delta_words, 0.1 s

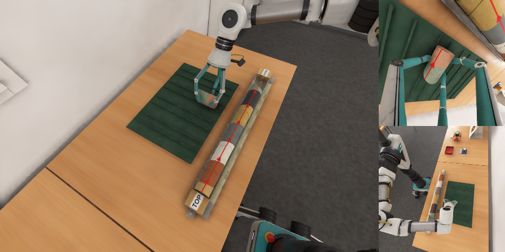R 69 555 451, -21 91 -35, -47 -41 -78, 53, tips 0 -39 200, 23 19 200, -23 19 200. Base. Camera 584, -1 86 51, 100 1 0

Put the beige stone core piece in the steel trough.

R right 0 tipaway 2 tipright 1 close 15t500525495i503487499m498487499 B500500500
